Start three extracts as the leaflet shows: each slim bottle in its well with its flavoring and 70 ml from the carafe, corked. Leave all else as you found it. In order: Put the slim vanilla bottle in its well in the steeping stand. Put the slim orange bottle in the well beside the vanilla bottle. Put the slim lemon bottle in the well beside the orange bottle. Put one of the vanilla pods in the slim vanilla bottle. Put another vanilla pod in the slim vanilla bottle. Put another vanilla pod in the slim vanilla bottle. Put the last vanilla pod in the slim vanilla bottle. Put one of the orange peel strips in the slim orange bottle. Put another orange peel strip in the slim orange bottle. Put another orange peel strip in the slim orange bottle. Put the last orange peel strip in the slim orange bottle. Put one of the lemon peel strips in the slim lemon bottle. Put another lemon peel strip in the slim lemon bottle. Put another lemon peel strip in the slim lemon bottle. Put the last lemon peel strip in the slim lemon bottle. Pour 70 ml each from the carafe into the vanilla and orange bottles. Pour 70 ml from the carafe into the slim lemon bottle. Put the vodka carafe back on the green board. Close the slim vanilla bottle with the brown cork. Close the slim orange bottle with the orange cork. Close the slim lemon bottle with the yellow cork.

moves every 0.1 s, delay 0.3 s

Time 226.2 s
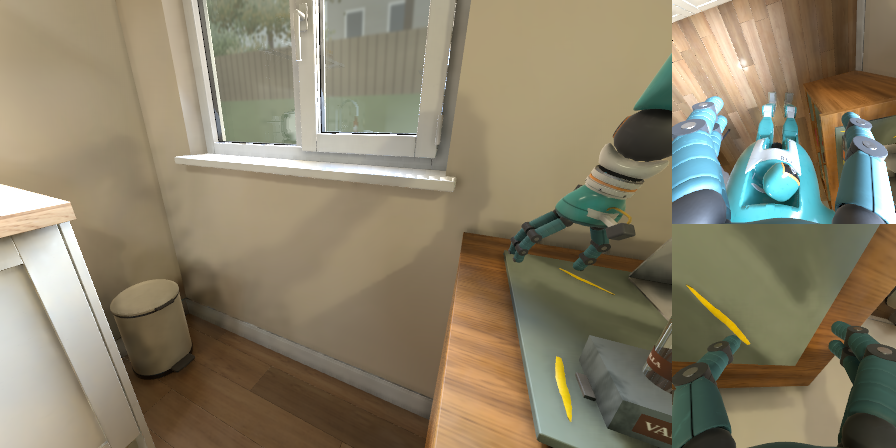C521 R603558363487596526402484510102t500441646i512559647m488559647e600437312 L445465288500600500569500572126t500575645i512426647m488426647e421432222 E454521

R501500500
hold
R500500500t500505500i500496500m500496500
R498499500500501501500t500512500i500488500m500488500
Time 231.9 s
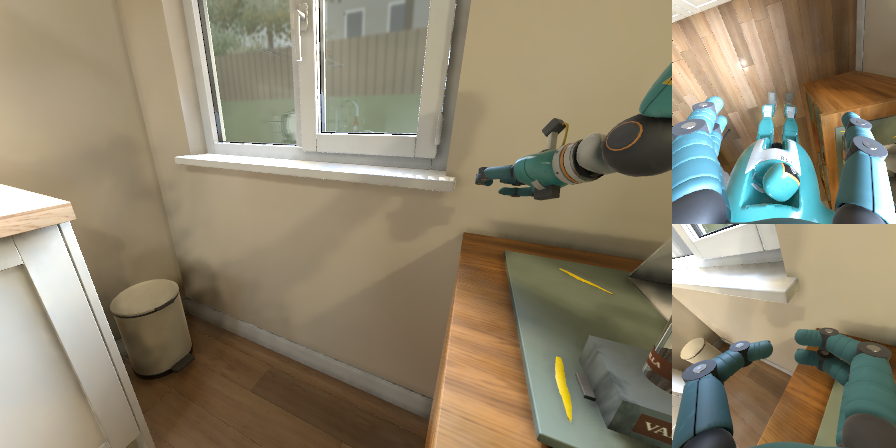C521 R582529383485539591598521507021t500480630i512518630m488518631e608438307 L445465288500600500569500572126t500575645i512426647m488426647e421432222 E454521

R509505501497515512500
R509505501497515511500
R508506500496515511500
R509507499496515511500
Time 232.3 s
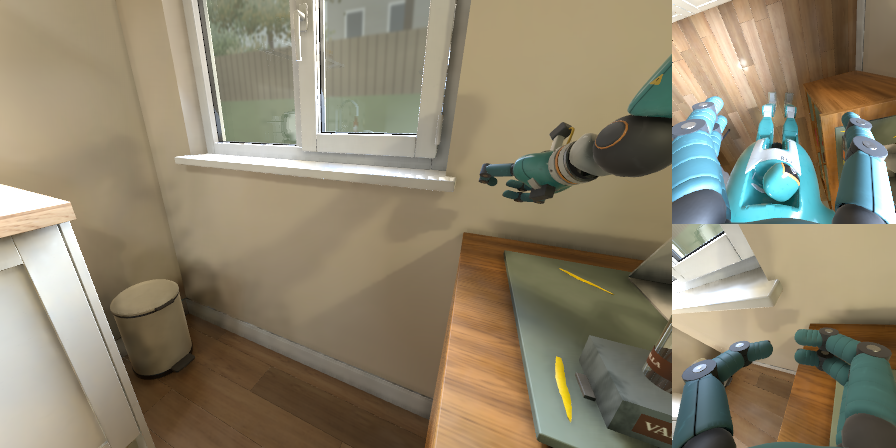C521 R586531384497541591592537486021t500480630i512518630m488518631e608439308 L445465288500600500569500572126t500575645i512426647m488426647e421432222 E454521

R508508498496515511500
R508508498496515511500
R507508498496515510500
R507509497496515510500
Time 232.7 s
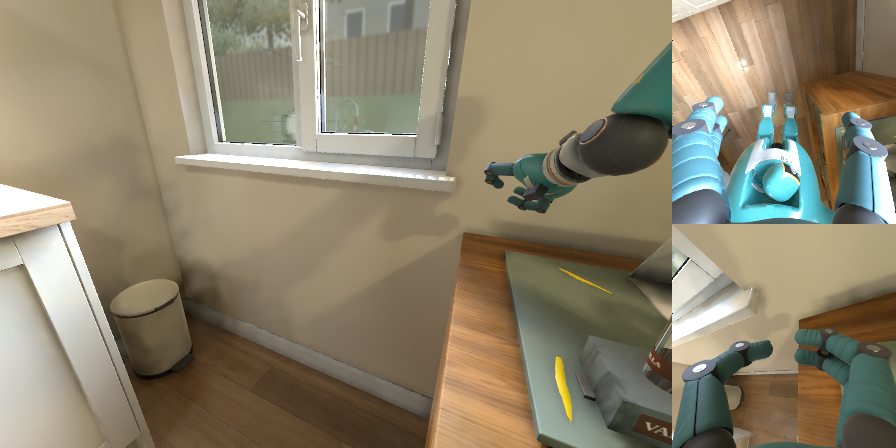C521 R590534384510546588579550465021t500480630i512518630m488518631e609440309 L445465288500600500569500572126t500575645i512426647m488426647e421432222 E454521

R507509496496516510500
R506509496496516510500
R506509496496515510500
R505509496496515509500
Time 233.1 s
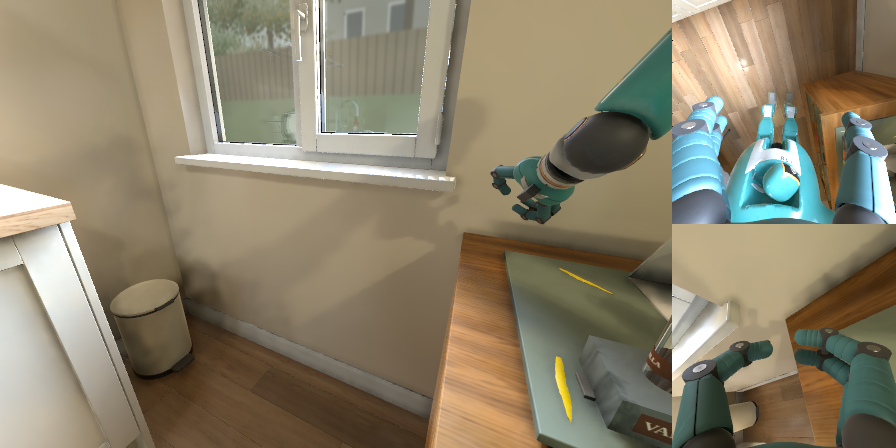C521 R594538382521554582560559446021t500480630i512518630m488518631e609442309 L445465288500600500569500572126t500575645i512426647m488426647e421432222 E454521

R504508497495516509500
R502507498496516510500
R498503500497515511500
R495499503497514511500
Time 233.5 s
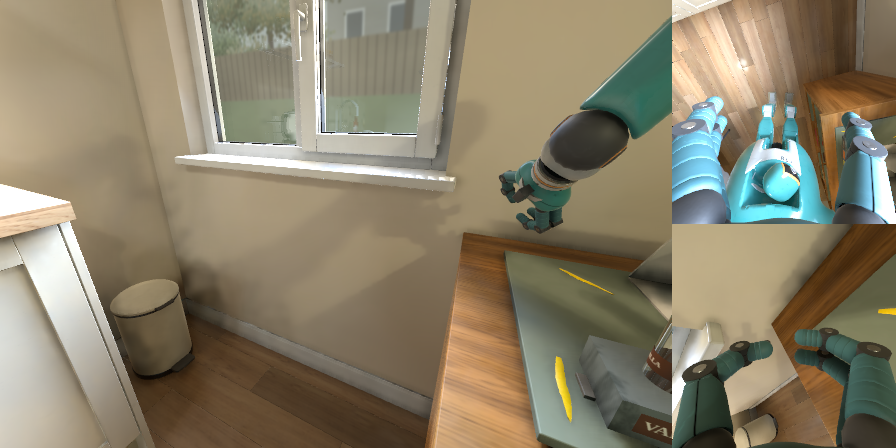C521 R596542380531562572536563431021t500480630i512518630m488518631e609444310 L445465288500600500569500572126t500575645i512426647m488426647e421432222 E454521

R492495506498514512500
R491494508498514512500
R491494507498514512500
R493495506497514512500
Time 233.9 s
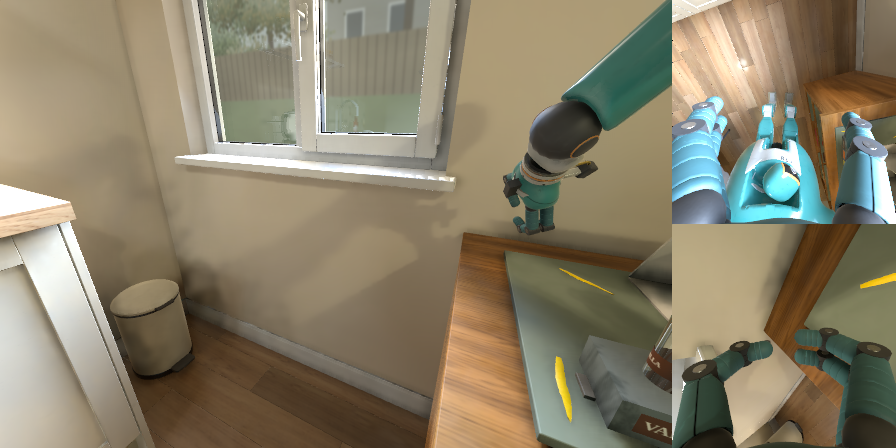C521 R595543380535571561508563423021t500480630i512518630m488518631e608444311 L445465288500600500569500572126t500575645i512426647m488426647e421432222 E454521

R496497504496514512500
R498499502496514512500
R501503498495514511500
R505506495493514510500
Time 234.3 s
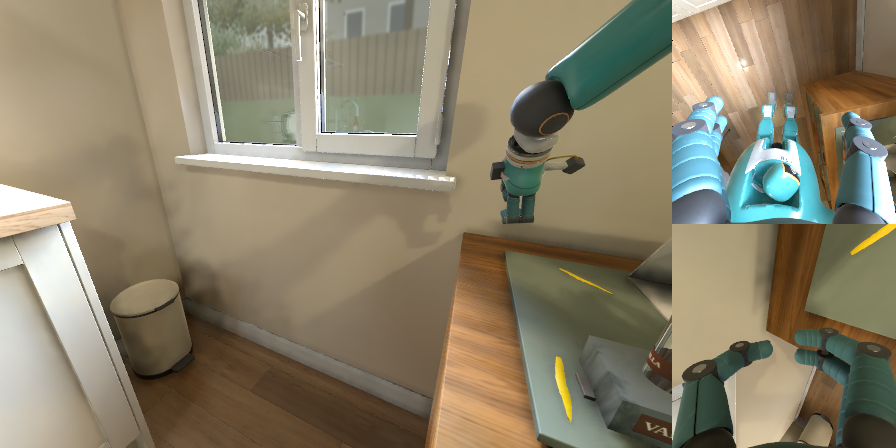C521 R592541383533579551480559422021t500480630i512518630m488518631e608444311 L445465288500600500569500572126t500575645i512426647m488426647e421432222 E454521

R509510492492513510500
R513514489491514509500
R519517484490514507500
R523520479490514507500
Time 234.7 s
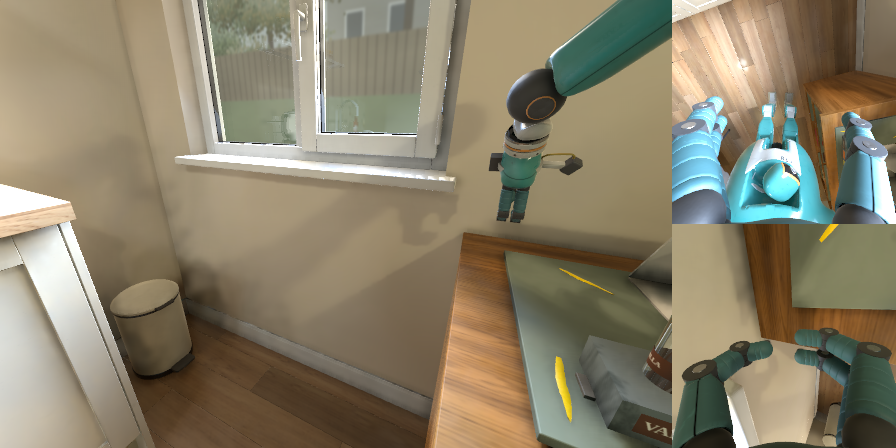C521 R593543381529588537454547425021t500480630i512518630m488518631e608444311 L445465288500600500569500572126t500575645i512426647m488426647e421432222 E454521

R526521477490515507500
R525519477491515507500
R524515478493515507500
R522510481495515508500
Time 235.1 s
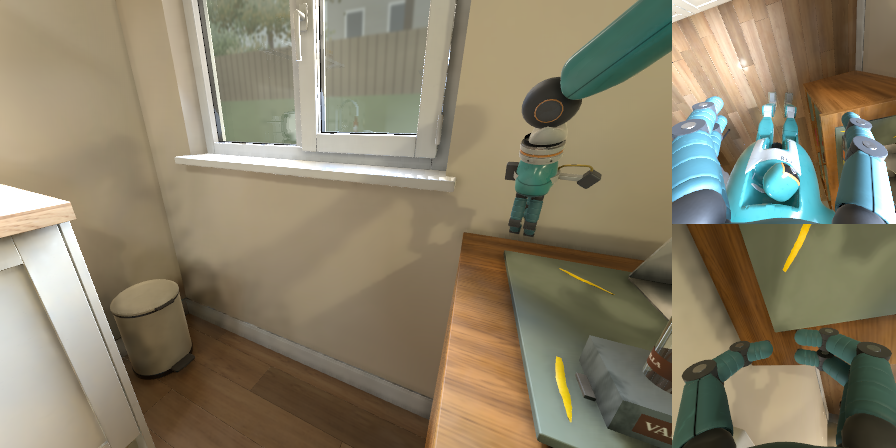C521 R601551372524595518434530431021t500480630i512518630m488518631e609445311 L445465288500600500569500572126t500575645i512426647m488426647e421432222 E454521

R519506483496515509500
R517504485498516509500
R516503486499515508500
R514502486499513507500
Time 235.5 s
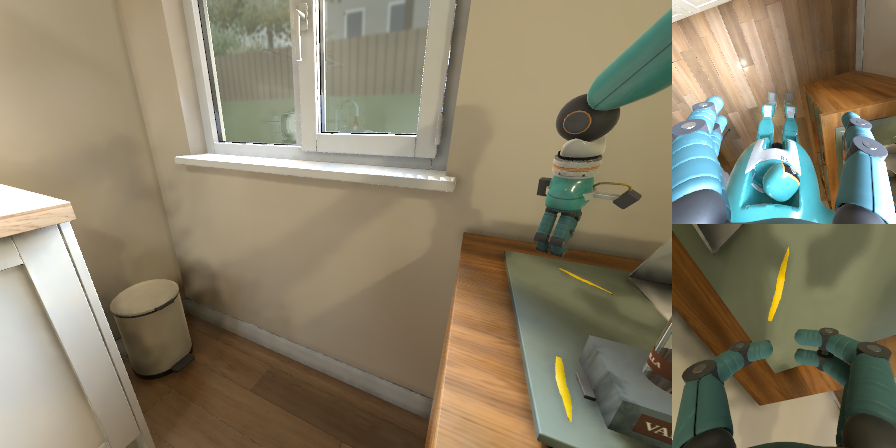C521 R611557363515599505417515446021t500480630i512518630m488518631e609444310 L445465288500600500569500572126t500575645i512426647m488426647e421432222 E454521

R510501490500509504500
R506500494500506502500
R503500497
R501500499
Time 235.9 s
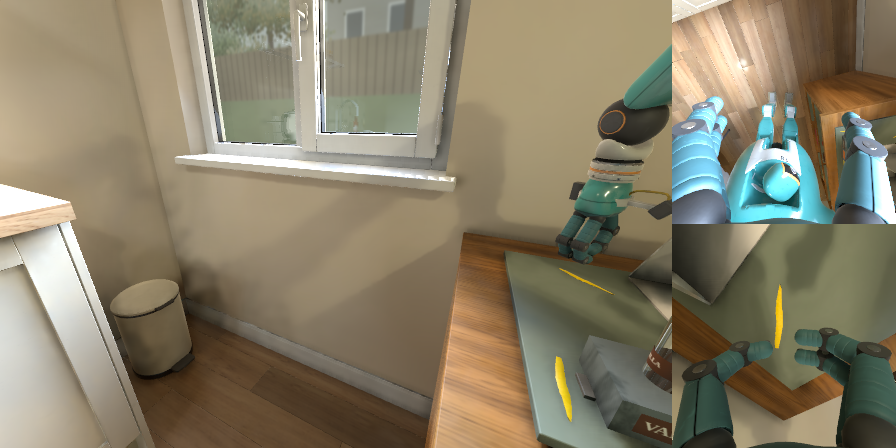C521 R617558357504600501406504465021t500480630i512518630m488518631e610442308 L445465288500600500569500572126t500575645i512426647m488426647e421432222 E454521

hold
hold
R500504499
R501510499
R501517498500501500500
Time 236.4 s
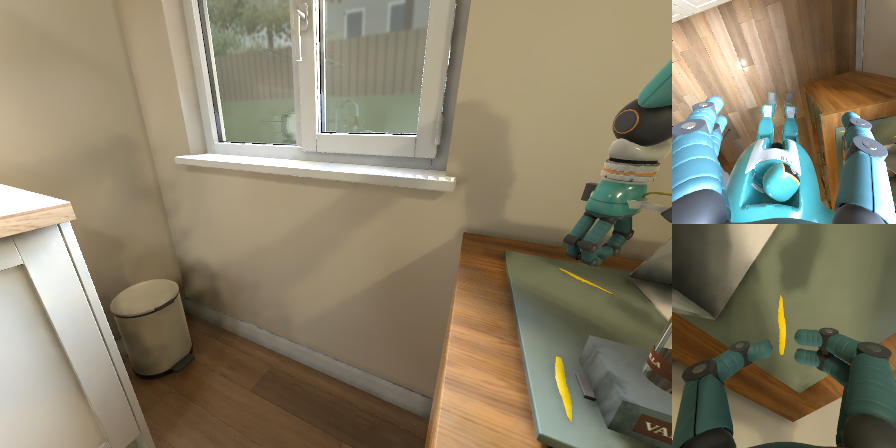C521 R618558356503600501405503468021t500480630i512518630m488518631e610442308 L445465288500600500569500572126t500575645i512426647m488426647e421432222 E454521

R502521498
R502521498
R501518499
R501513499
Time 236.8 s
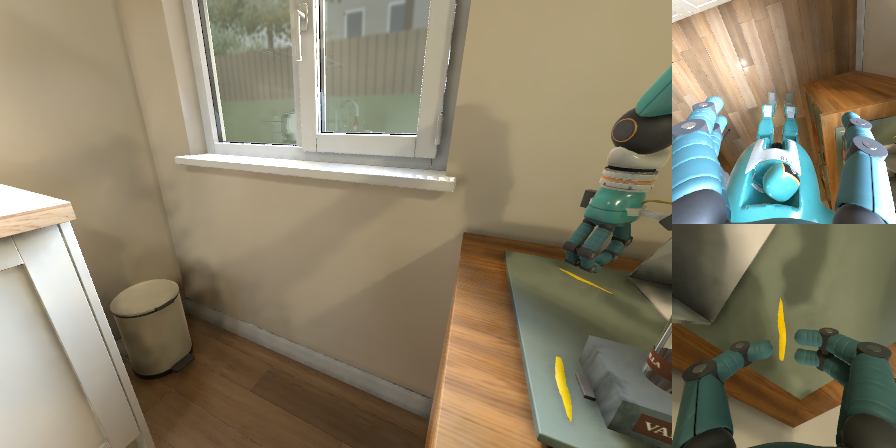C521 R618563355503600501405503469021t500480630i512518630m488518631e610446310 L445465288500600500569500572126t500575645i512426647m488426647e421432222 E454521

R501508500
hold
Ri500500501
Rm500501501
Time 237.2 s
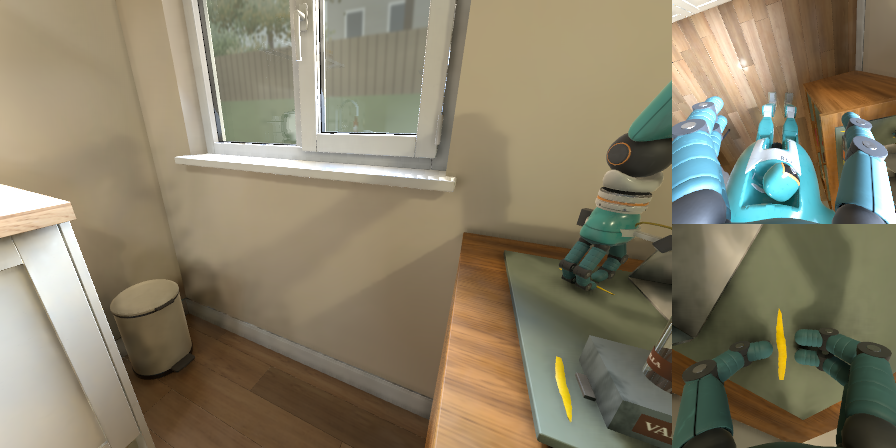C521 R619570355503600501405503469021t500480630i512518630m488518630e610450312 L445465288500600500569500572126t500575645i512426647m488426647e421432222 E454521

Ri500500502
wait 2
R500502500t500504500i500497501m500497501
Rt500505500i500496501m500496501
Ri500496501m500496501
Rt500504500i500496501m500495501
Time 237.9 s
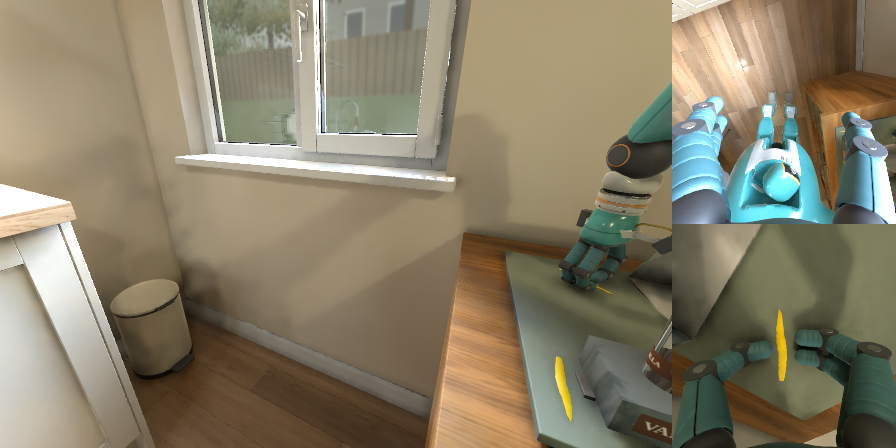C521 R619570355503600501405503469020t500481630i512518630m488518630e611450312 L445465288500600500569500572126t500575645i512426647m488426647e422432222 E454521

Ri500496501m500495500
Rt500503500i500496501m500495500
Rt500503500i500496500m500495500
Rt500504500i500496501m500496501
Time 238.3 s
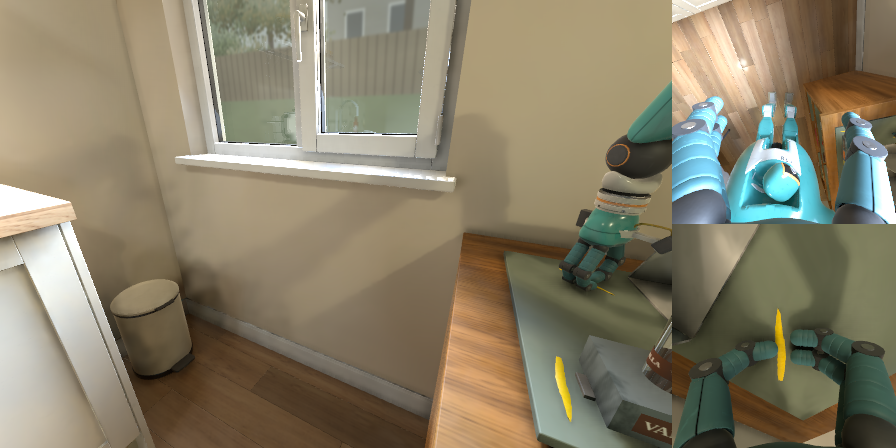C521 R619570355503600501405503469009t500486630i512513630m488512630e611450312 L445465288500600500569500572126t500575645i512426647m488426647e422432222 E454521

R501502500t500504500i500496501m500496501
Rt500499500i500501501m500500501
Rt500501498i500500499m500499498
Rt500502498i500499499m500498498
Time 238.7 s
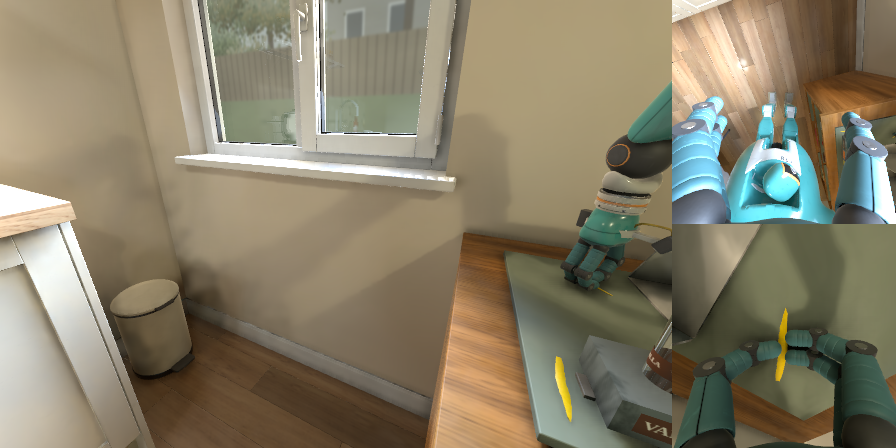C521 R619570355503600501405503469002t500489630i512509630m488508631e610450312 L445465288500600500569500572126t500575645i512426647m488426647e421432222 E454521

hold
R500498500t500503499i500498500m500497499
R500495500
R500490500
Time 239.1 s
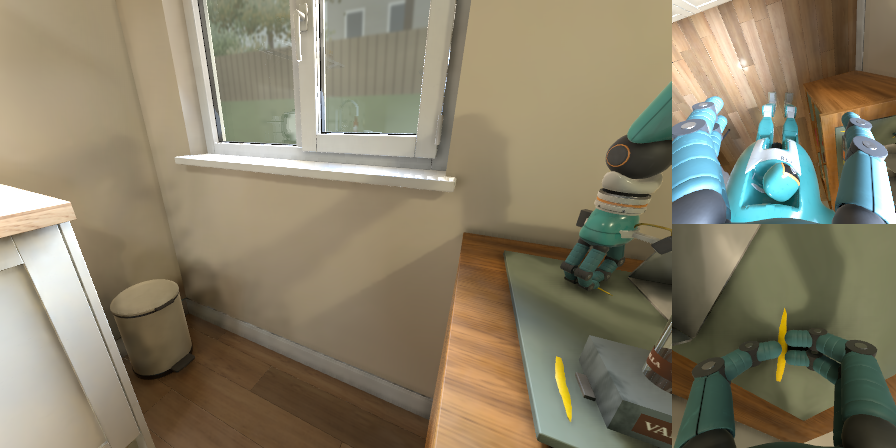C521 R619570355503600501405503469002t500489629i512509629m488508630e610450312 L445465288500600500569500572126t500575645i512426647m488426647e421432222 E454521

R500487500
R500490500
hold
hold
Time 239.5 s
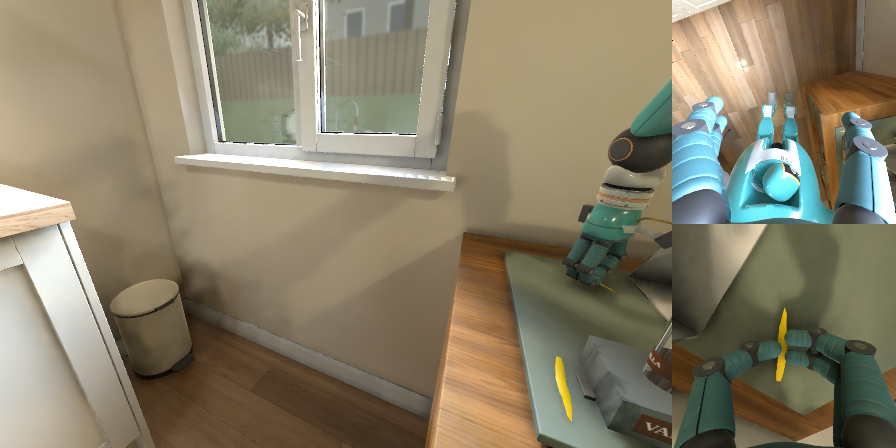C521 R619566355503600501405503469002t500489629i512509630m488508630e610447311 L445465288500600500569500572126t500575645i512426647m488426647e421432222 E454521

hold
R496499500500499499500
R492496499501497498500
R484492499503494496500
R476488500503491493500
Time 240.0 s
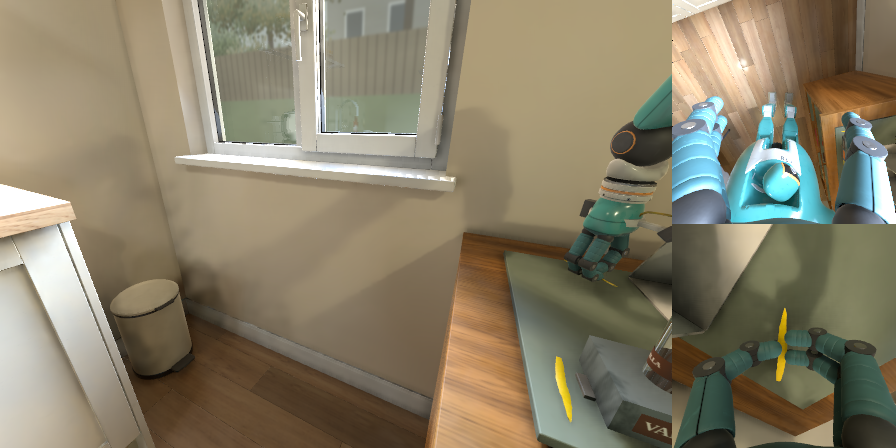C521 R619565355503600501405504469002t500489629i512509630m488508630e610447310 L445465288500600500569500572126t500575645i512426647m488426647e421432222 E454521

R468485501503488491500
R464484501504486490500
R461483501504486489500
R461482501503486488500
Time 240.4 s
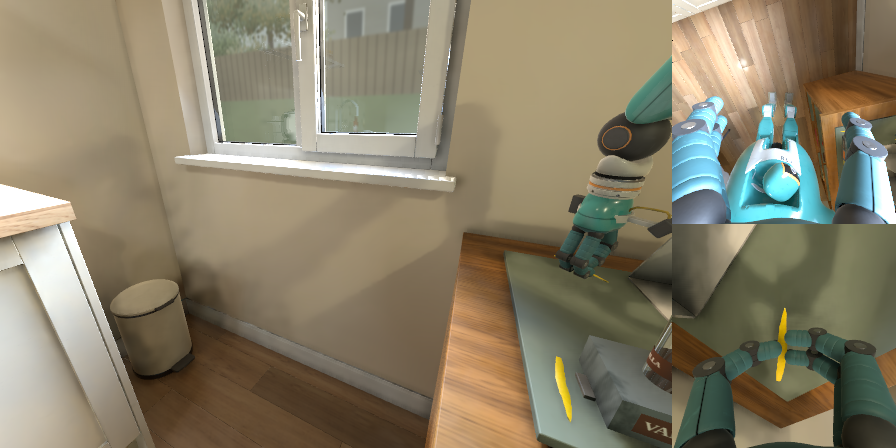C521 R611561355511599505410512459002t500489629i512509630m488508630e609442309 L445465288500600500569500572126t500575645i512426647m488426647e421432222 E454521

R461482502502486488500
R462482502502486488500
R463482502501486488500
R463482502501486487500
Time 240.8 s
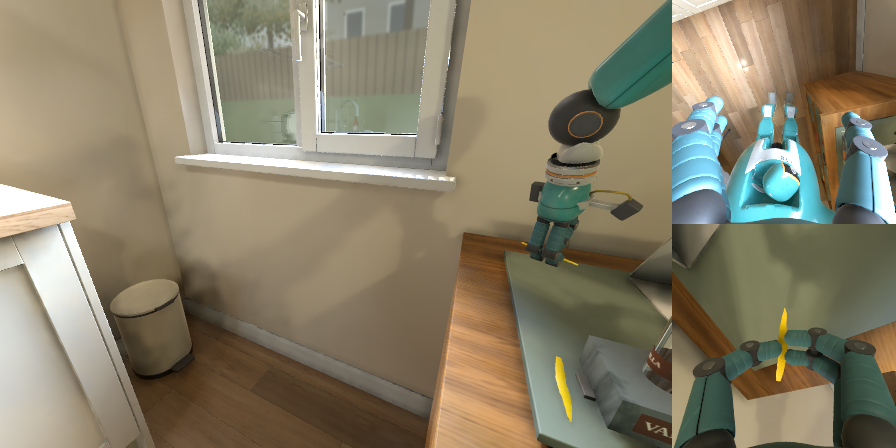C521 R594554356526595514424530442002t500489629i512509630m488508630e608441310 L445465288500600500569500572126t500575645i512426647m488426647e421432222 E454521

R464482501500486487500
R464481501500486487500
R466480501499487487500e487530520
R467480501499487487500e482530520
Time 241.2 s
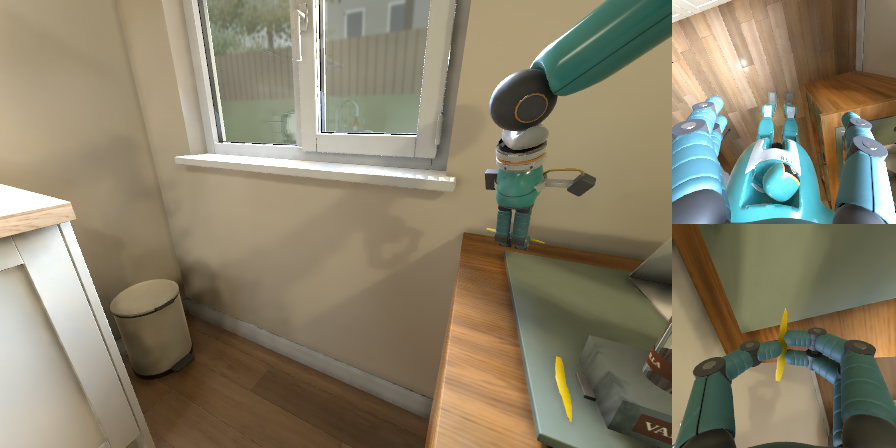C521 R576544357541588524448544427001t500490629i512508630m488507630e607450315 L445465288500600500569500572126t500575645i512426647m488426647e421432222 E454521

R467480501499486486500e479530520
R469481500499486486500e475527519
R471481500499487487500 L500500500
R473482498498487488500e471515515
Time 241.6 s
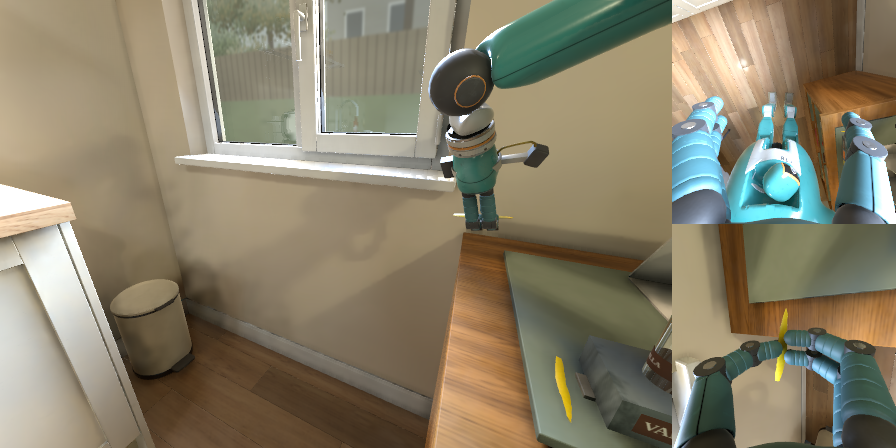C521 R563536358550581531470550419001t500490629i512508630m488507630e599463324 L445465288500600500569500572126t500575645i512426647m488426647e421432222 E454521

R476483497498488488500e471498513
R478484497499489489500e470481511
R479482497499488490500e469472508
R480482494499488489500e469471506
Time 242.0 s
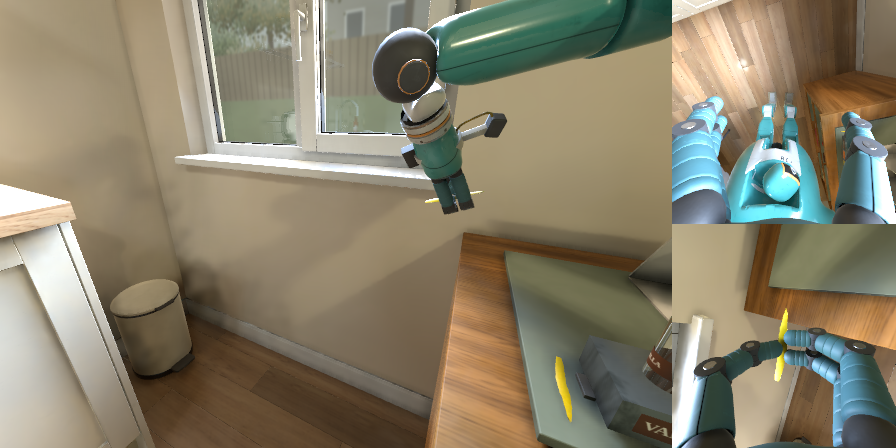C521 R551528358558572540497550414001t500490629i512508630m488507630e588468330 L445465288500600500569500572126t500575645i512426647m488426647e421432222 E454521

R481481493499487488500e468470504
R481480491499487487500e468469502
R482481488499487487500e465470499
R483480487499487487500e466470496
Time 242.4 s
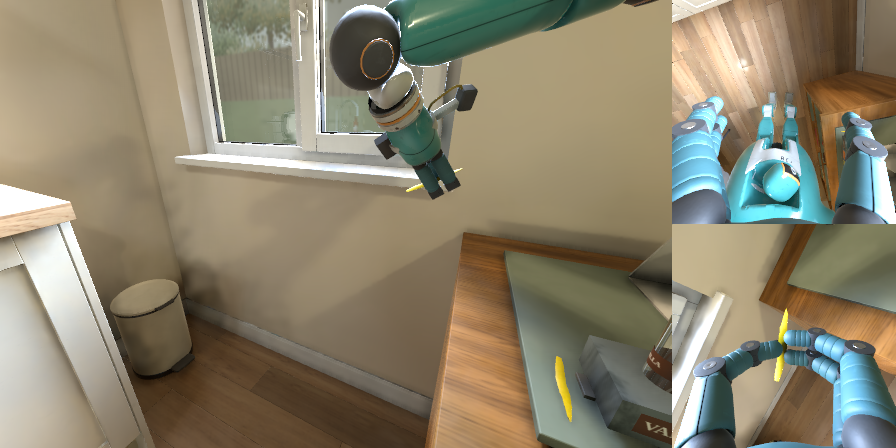C521 R542519356561562549520548415001t500490629i512508630m488507630e574455333 L445465288500600500569500572126t500575645i512426647m488426647e422432222 E454521

R484482485499488486500i500498499m500497499e463471494
R485483484499489485500e459472491
R485482484499490484500e459472488
R486483484499491484500e460476486
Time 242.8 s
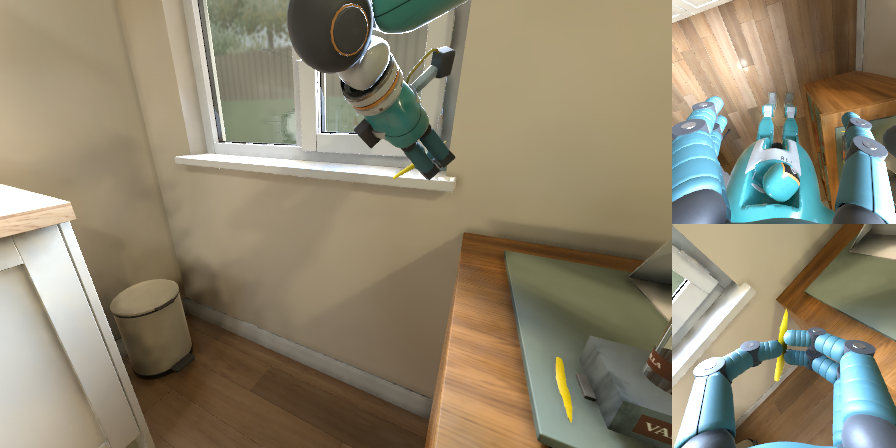C521 R534511351561551561546540420001t500490629i512508630m488507630e559443332 L445465288500600500569500572126t500575645i512426647m488426647e421432222 E454521

R486483483499492483500e460478484
R486483483499493483500e460480481
R487484484499494483500e463482480
R489486487499495485500e469486481
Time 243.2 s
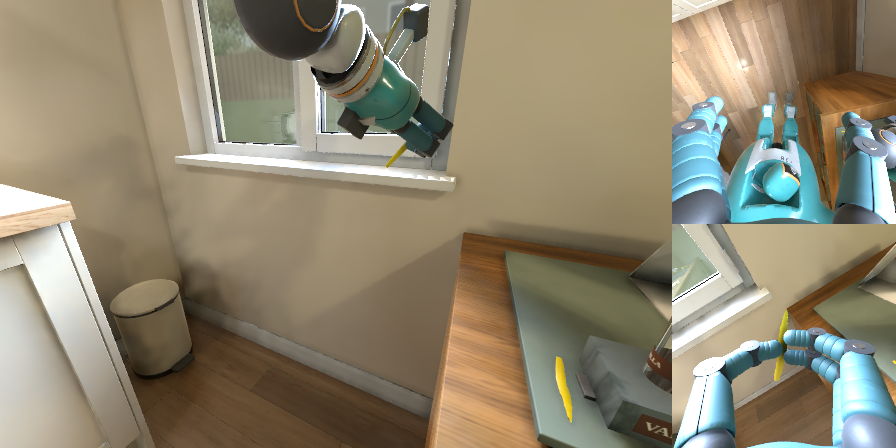C521 R527503345562537569565525429001t500490629i512508630m488507630e541432326 L445465288500600500569500572126t500575645i512426647m488426647e421432222 E454521

R491488490499497488500e476489483
R494492493499498492500e484493488
R496496496499499495500e491496493
hold
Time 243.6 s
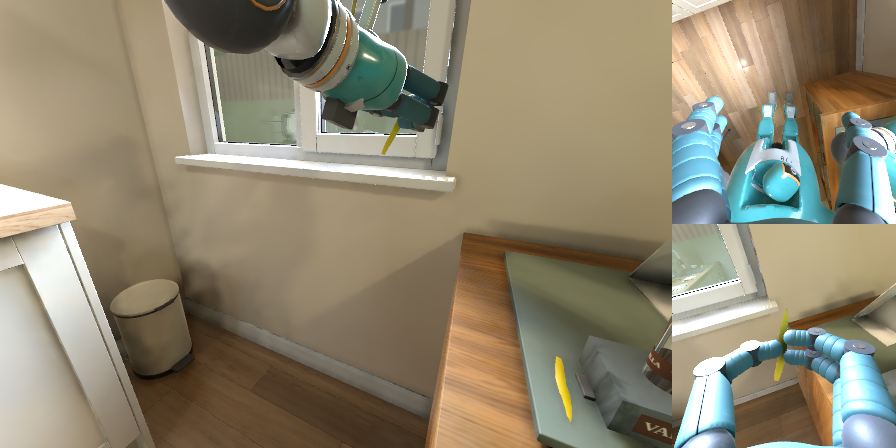C521 R522496338562524574575507435001t500490629i512508630m488507630e527425318 L445465288500600500569500572126t500575645i512426647m488426647e421432222 E454521

hold
hold
hold
B499500497
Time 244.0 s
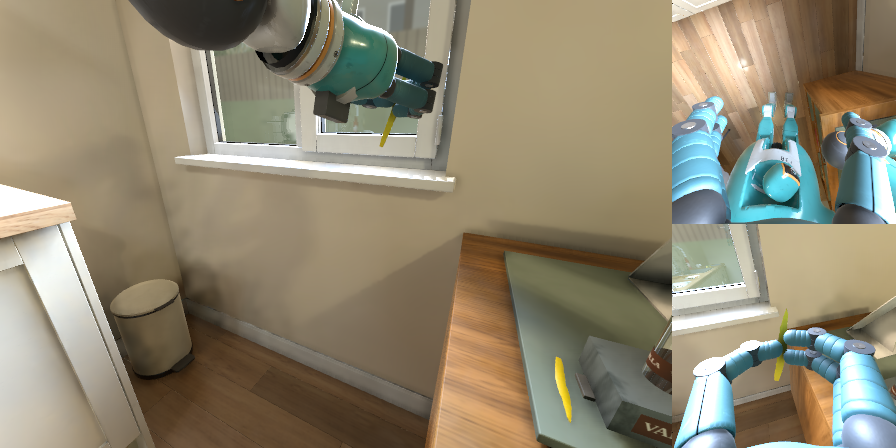C521 R520494337563520575576502435001t500490629i512508630m488507630e525424316 L445465288500600500569500572126t500575645i512426647m488426647e422432222 E454521

B496500486
B491499469
B485499453
B481499442
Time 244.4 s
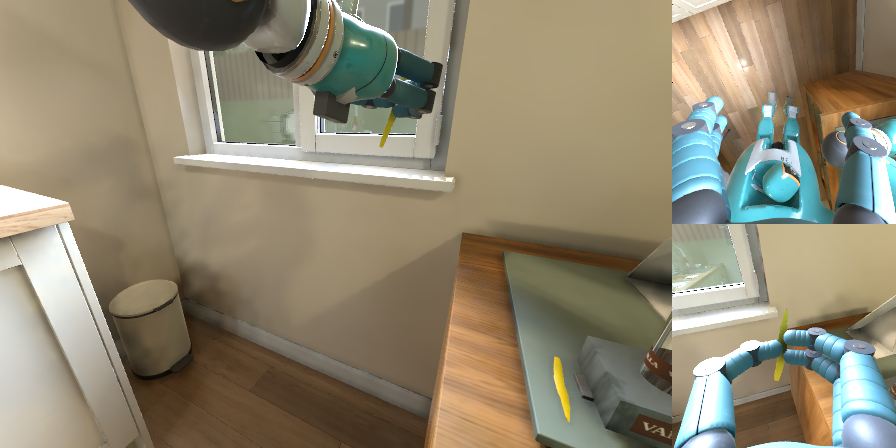C521 R522494337564520574575501434001t500490629i512508630m488507630e527424315 L446466289500600500570500571126t500575645i512426647m488426647e422432223 E454521

B480499435
B480499435
B481499437
B483499445
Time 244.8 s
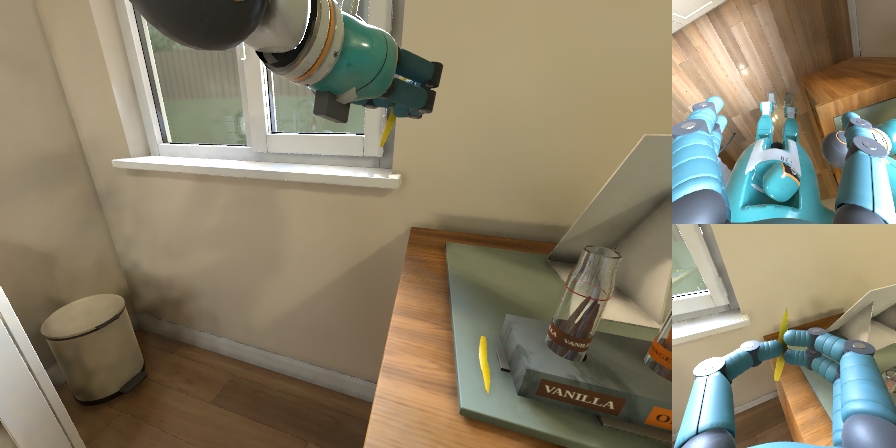C521 R529495336566521572574502432001t500490629i512508630m488507630e532426314 L452467290500600500572500569126t500575645i512426647m488426647e425434225 E454521

B487500457
B492500473
R498500500 B496500488
B497498489
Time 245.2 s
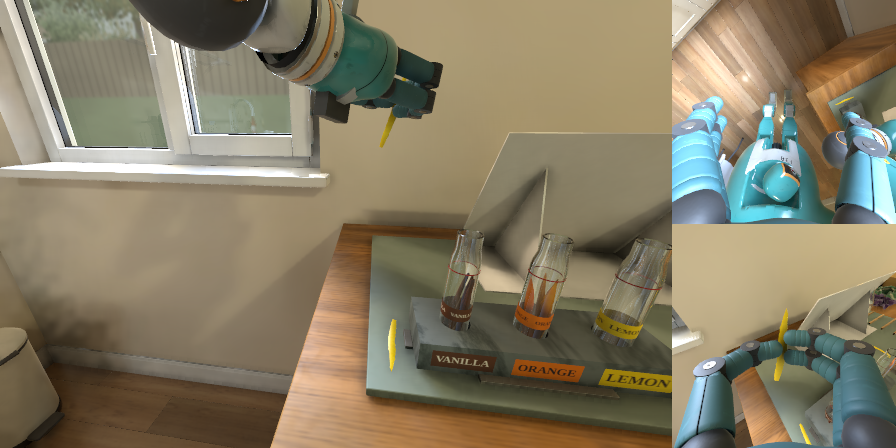C521 R525494335566521573574502433001t500490629i512508630m488507631e528424314 L448465289500600500572500569126t500575645i512426647m488426647e421433224 E454521

B494496476
B488494458
B484493444
B481492436
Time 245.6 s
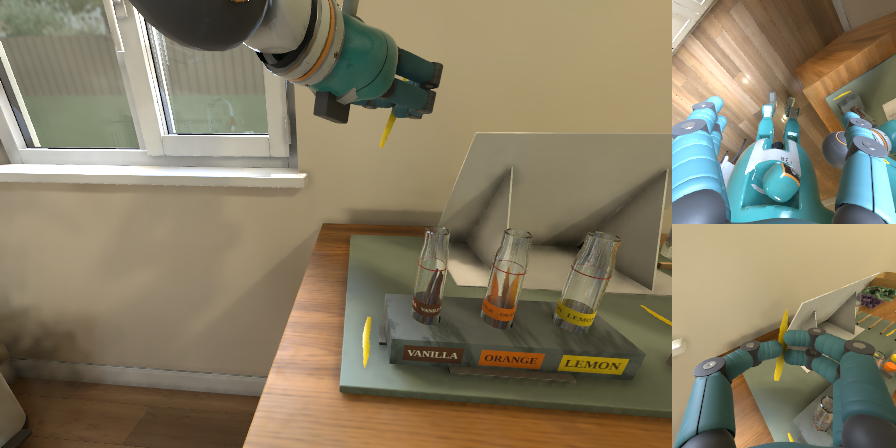C521 R521494339566520573574501433001t500490629i512508630m488507631e523424318 L444465293500600500572500570126t500575645i512426647m488426647e418432226 E454521

B481492433
B481492435
B484493442
B487494454
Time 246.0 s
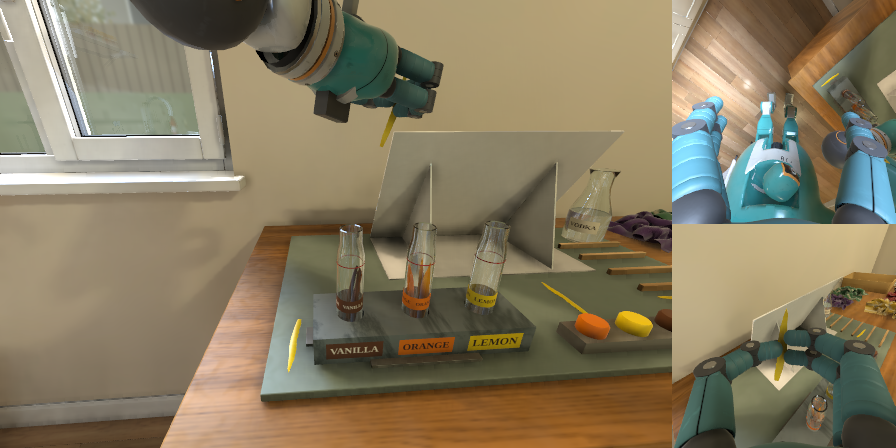C521 R534495334569521570571502430001t500490629i512508630m488507631e533425314 L455466292500600500575500566126t500575645i512426647m488426647e424433225 E454521

B491496468
B496498485
hold
hold
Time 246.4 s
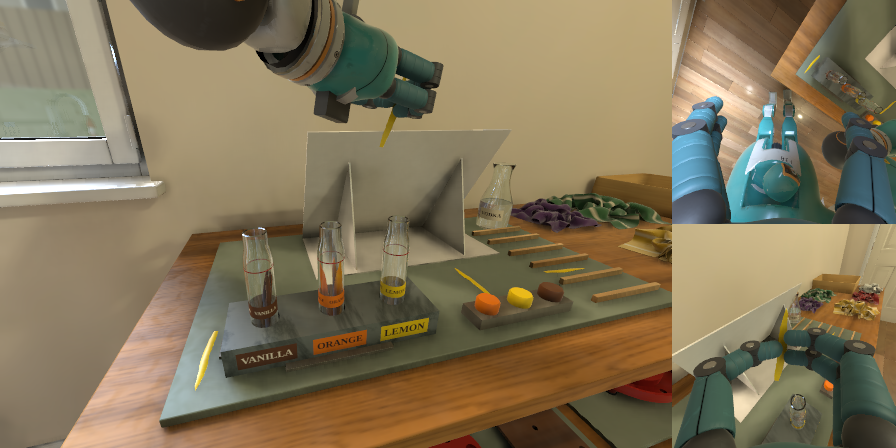C522 R525495337564521574575502434001t500490629i512508630m488507631e529425316 L449466289500600500571500571126t500575645i512426647m488426647e424433224 E454521

hold
hold
hold
hold
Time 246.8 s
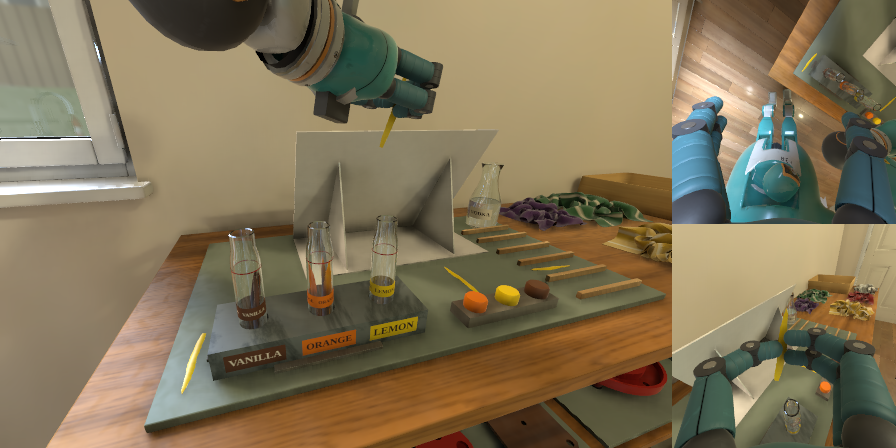C521 R518493336564520574576501435001t500490629i512508630m488507631e523423315 L443464288500600500570500571126t500575645i512426647m488426647e419431222 E454521

hold
R500505500e495501498
R500511499e490502496
R500521498499500500500e483507495
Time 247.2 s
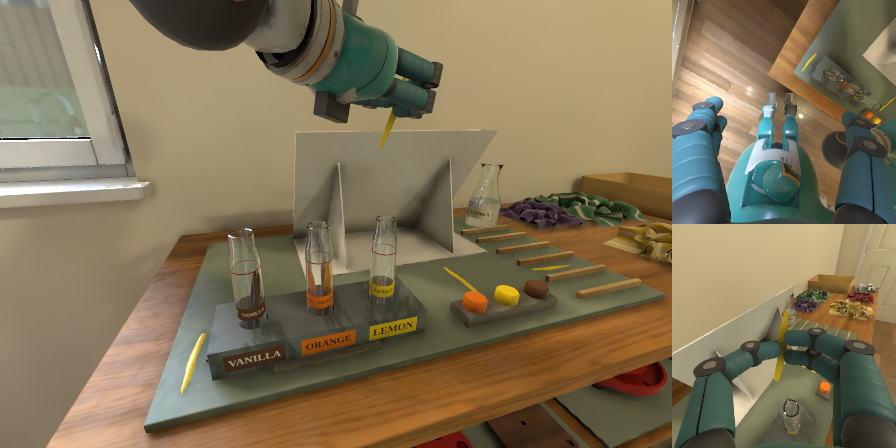C521 R519493336564521574576502435001t500490629i512508630m488507631e523423315 L443464288500600500570500571126t500575645i512426647m488426647e419431222 E454521

R500529497e480516499
R500534498499500499500e480524504
R500532498
R500523498
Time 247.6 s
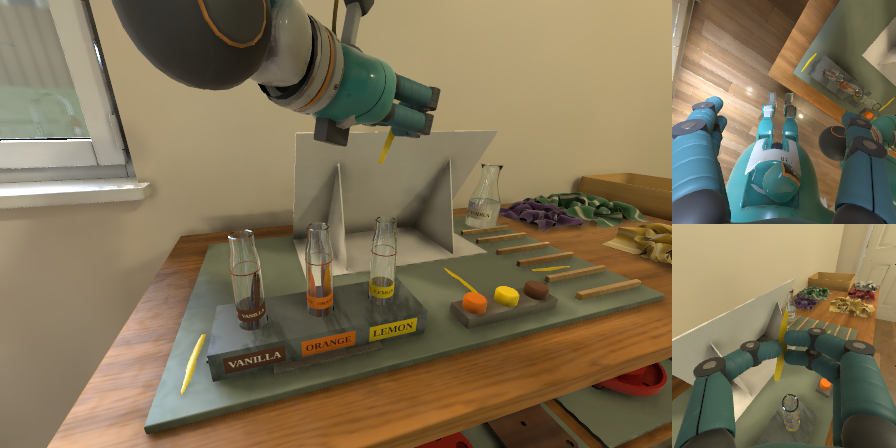C521 R520503338563521575576501435001t500490629i512508630m488507631e518429316 L445466290500600500569500572126t500575645i512426647m488426647e421433223 E454521

R500514499499500500500
R500507499
hold
Rt500502500m500497498
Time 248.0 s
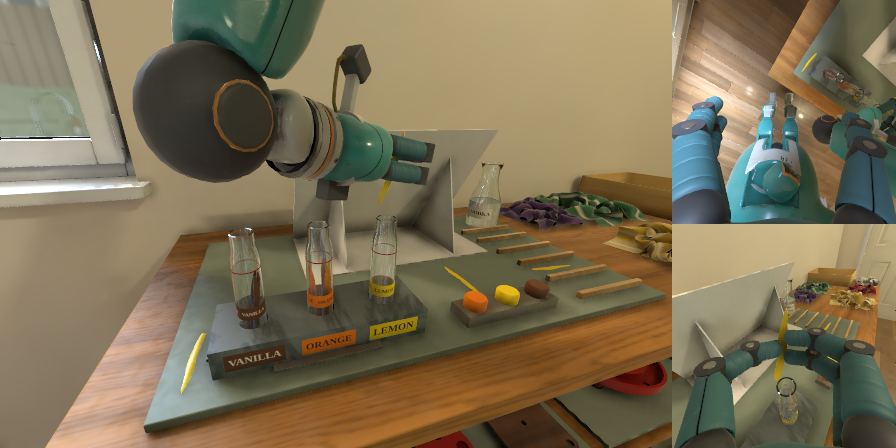C521 R519511335564521574576500435001t500490629i512508630m488507631e511435315 L443464288500600500570500571126t500575645i512426647m488426647e419431222 E454521

hold
Rt500503498
R502501499
R504502498
